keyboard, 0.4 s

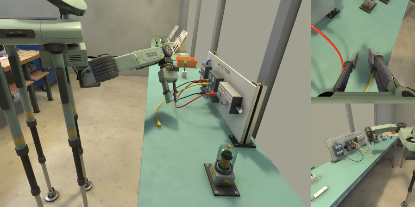R 99 387 848, 19 76 -62, -87 -16 -46, 30. Base. Camera 503, 2 44 90, 100 -5 0

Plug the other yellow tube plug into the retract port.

> a35 f23 s40 i3 e15 j3
